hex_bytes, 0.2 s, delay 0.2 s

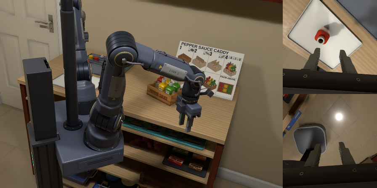R 229 720 1000, 0 100 0, 42 0 -91, 40. L -334 759 1781, 0 100 0, 98 0 20, 43. Base. Camera 962, 4 50 86, 100 -7 0

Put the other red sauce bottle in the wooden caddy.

8047FB800800800800A318067F186F8008008009AF800800800
